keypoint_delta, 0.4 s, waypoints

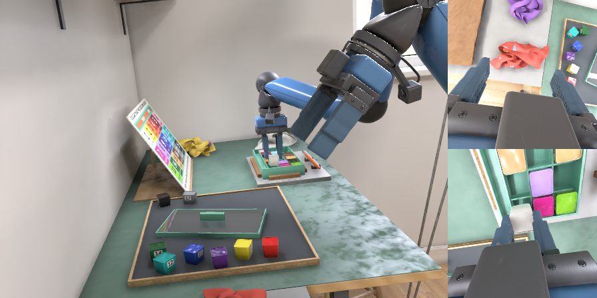R 120 369 1290, 0 100 0, 100 0 6, 31. L 106 144 568, -64 77 -5, -7 0 100, 94. Camera 457, -2 25 97, 100 10 0

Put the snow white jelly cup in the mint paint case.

R500523499510500502491500500 L500500500
